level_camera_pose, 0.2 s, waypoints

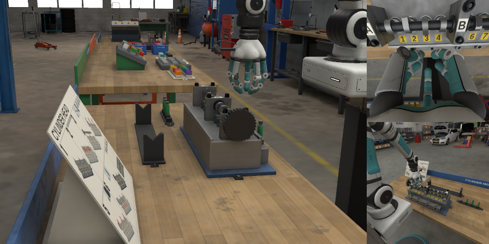R 196 247 1314, -1 100 0, 73 1 68, 35, tips 0 -25 147, 23 -8 147, 15 20 147, -15 21 147, -24 -8 146. Base. Camera 466, 0 26 96, 100 -1 0
R549562578499600500573501568035t500500500i500500500m500500500r500500500l500500500 B500500500

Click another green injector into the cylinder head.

R541562591500600500572500569034t500500501i500500499r500500501
